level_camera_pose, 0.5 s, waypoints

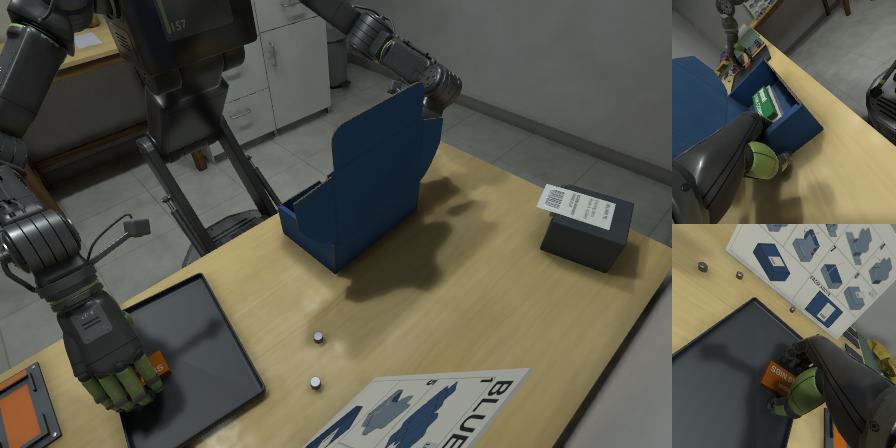R -303 525 255, 0 100 0, 62 0 -79, 55, tips 15 11 125, 21 82 126, 4 82 125, -13 82 122, -27 84 109. L 89 527 654, -2 100 -5, 77 4 63, 3, tips 16 -46 121, 21 -64 125, 4 -64 124, -13 -63 121, -27 -63 109. Base. Camera 1327, -3 70 72, 100 5 0
R424631314500600500562500421055t500500500i500500500m500500500r500500500l500500500 L522632413498600495577504563003t500500500i500500500m500500500r500500500l500500500 B500500500

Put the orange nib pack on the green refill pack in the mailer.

R425631314499600501562501421038t500508500i500489500m500490500r500489500l500491500 L522632413499600495577504563000t503472483i498521491m500508496r500504498
